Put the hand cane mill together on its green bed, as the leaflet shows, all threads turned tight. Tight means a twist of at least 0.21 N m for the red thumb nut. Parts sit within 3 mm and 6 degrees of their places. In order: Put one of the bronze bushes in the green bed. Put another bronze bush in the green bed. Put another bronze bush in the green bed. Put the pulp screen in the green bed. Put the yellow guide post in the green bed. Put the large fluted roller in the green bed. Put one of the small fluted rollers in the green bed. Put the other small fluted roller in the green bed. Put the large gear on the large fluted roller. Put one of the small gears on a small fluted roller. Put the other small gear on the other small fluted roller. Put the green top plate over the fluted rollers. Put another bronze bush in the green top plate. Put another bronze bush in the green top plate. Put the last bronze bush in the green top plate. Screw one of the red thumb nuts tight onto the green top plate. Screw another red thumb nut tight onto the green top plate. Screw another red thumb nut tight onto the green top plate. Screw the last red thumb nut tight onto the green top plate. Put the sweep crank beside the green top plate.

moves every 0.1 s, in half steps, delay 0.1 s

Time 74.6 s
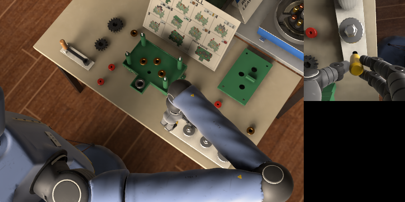C574 R503905347500600500428500430016t500481676i515519678m485519677e565778269

R478400526e492440512
R469408539e489446532
R465418555e487450554
R459430567e479432572
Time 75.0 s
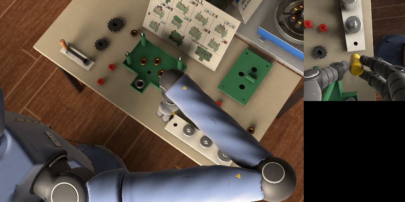C574 R499887352500600501428501430016t500481676i515519678m485519677e563768273

R455440575e471420582
R453456581500500500500e469442587
R453476585e472472590
R455500587e474496594
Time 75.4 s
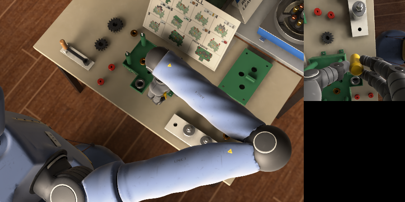C574 R489874371500600500428500430016t500481676i515519678m485519677e555752298

R459522587e474514596
R463542585e476526592
R465552581
R467558573
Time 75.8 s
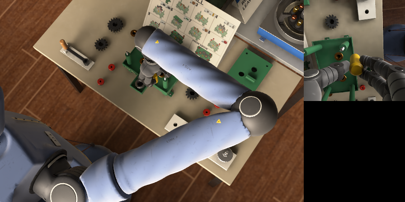C574 R482879387500600499428500430016t500481676i515519678m485519677e550753315

R469560565
R475556552
R485548530
R494532510
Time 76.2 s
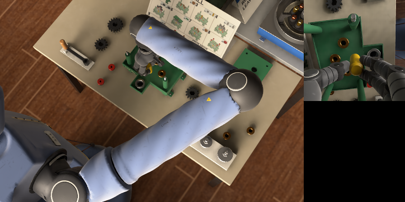C574 R476892402500600499428499430016t500481676i515519678m485519677e544762332

R498512502
hold
hold
hold
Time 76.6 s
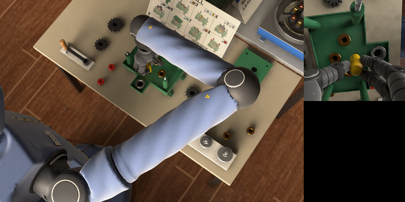C574 R475896404500600500428500430016t500481676i515519678m485519677e544766334

R498506498
R498514498e502506500
R498514498e500508502
R496506500
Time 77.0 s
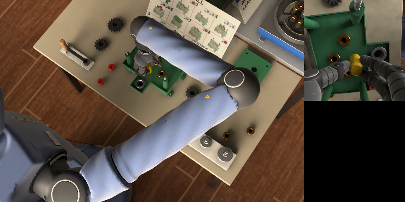C574 R476898403500600500428500430016t500481676i515519678m485519677e544767334

R496504498
R496504498
hold
hold
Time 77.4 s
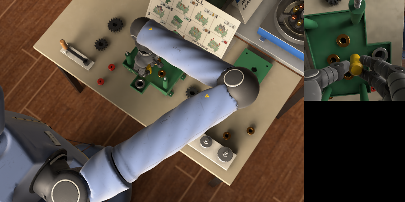C574 R475900403500600500428500430016t500481676i515519678m485519677e544768334

hold
R498502500
R498506500
R498508500
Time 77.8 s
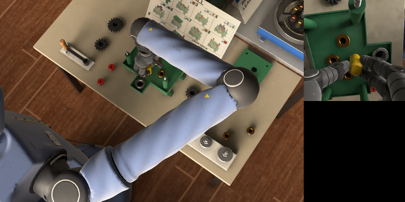C574 R475901403500600500428500430016t500481676i515519678m485519677e544768335

R498506500
hold
hold
R498500498t500513495i500489496m500490497
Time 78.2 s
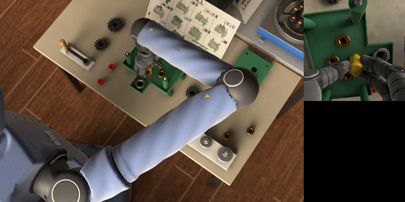C574 R475902404500600500428500430016t500481676i515519678m485519677e544769335

Rt500504499i500496499m500497499
Rt500499500i500501500m500501500
Rt500498500i500502500m500502500
Rt500497500i500503500m500503500
R496500500t500496500i500504500m500504500
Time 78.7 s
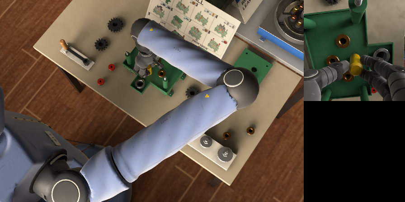C574 R476902403500600500428500430019t500478676i515521678m485520677e544769335

Rt500487500i500513500m500514500
Rt500480500i500520500m500520500
Rt500478500i500522500m500523500
Rt500485500
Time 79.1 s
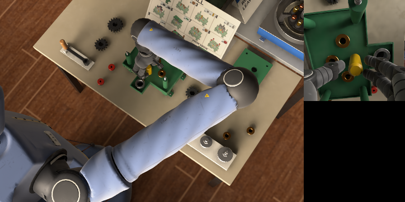C574 R475902404500600500428500430045t500465677i515533678m485533678e544769335

Ri500508500m500508500
hold
hold
hold
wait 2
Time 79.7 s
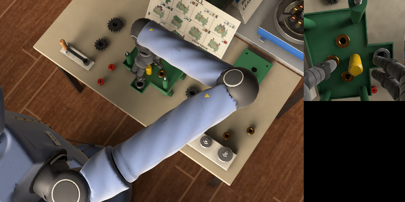C574 R475902404500600500428500430074t500451677i515548678m485547678e544769335

R498496498
R498486498
R498474500
R498452496
R502434490
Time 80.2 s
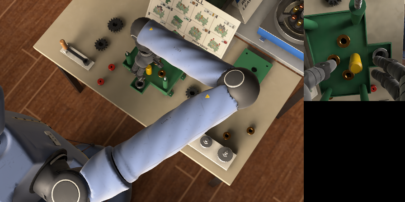C574 R476897403500600500428500430074t500451677i515548678m485547678e545766333

R514420474e513450454
R527420454e521446432
R543438439500496500500e531464413
R555466425498494500500e540486401
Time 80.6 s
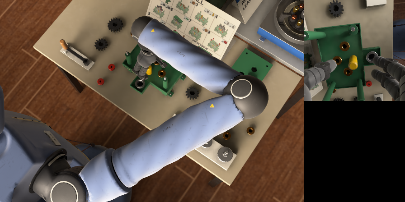C574 R482882394500600501429501430074t500451677i515548678m485548678e549756319

R563488421498496500500e540502399
R567500421498496500500e538510395
R567506421498494500500e534516395
R565508421498494500500e532518391
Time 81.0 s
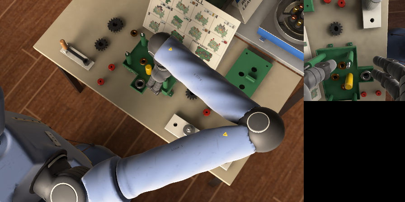C574 R497881377500600501432500427074t500451677i515548678m485548678e557757296

R565508421500496498500e526520390
R565508421500496498500e522522386
R565508421498494498500e518524386
R565508421498494500500e512526384
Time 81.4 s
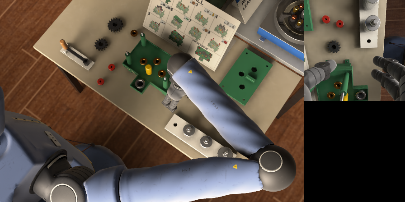C574 R512883360500600501435501424074t500451677i515548678m485548678e562761271

R565508419498496500500e506528384
R565508421500496498500e500532386
R565508421500496498500e496536384
R567508421498496498500e492536388
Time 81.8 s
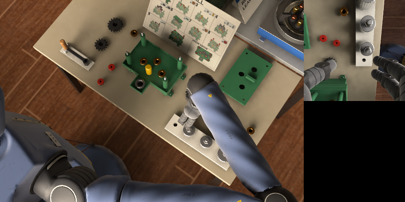C574 R527886342499600501438500422074t500451677i515548678m485548678e562767246

R567508421498494498500e488538388
R565508423e482538396
R565508421498496498500e478540398
R565510421498496498500e476548400
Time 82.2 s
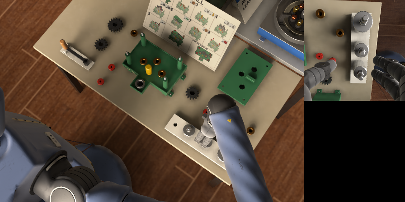C574 R540888327499600501440500420074t500451677i515548678m485548678e560773228

R563514425e474544408
R559518433e475540426
R541524453e483534452
R520526474e492518478
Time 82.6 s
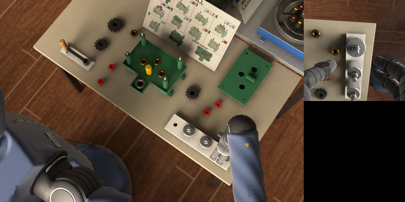C574 R554893311499600501441500419074t500451677i515548678m485548678e553784206

R508518490e496510488
R500502498500500498500e498504496
hold
R496496500
